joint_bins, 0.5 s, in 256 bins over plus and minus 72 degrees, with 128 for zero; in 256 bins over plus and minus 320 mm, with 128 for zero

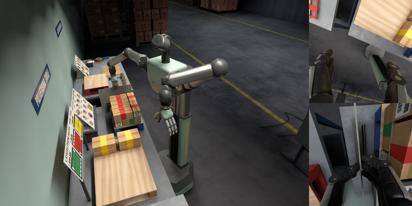R joints 46 98 -96 56 -50 33 -12, 164 -810 277, 2 7 -100, 32 95 7, 0, tips 0 -8 144, 23 7 146, 0 7 146, -23 7 146. L joints 3 127 9 140 -66 32 -121, 332 353 551, 0 0 -100, 0 -100 0, 126, tips 0 76 145, 23 -74 147, 0 -74 147, -23 -74 147. Torso joints 863. Base. Camera 926 1110 1364, -47 -69 -55, -81 58 -3

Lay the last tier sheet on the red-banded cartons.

122 141 159 133 97 122 113 0 128 128 128 128 128 128 128 128 128 128 128 128 128 128 128 128 128 128 128 255 128 128 128 128 128 128 128 128 128 128 128 128 128 128 128 128
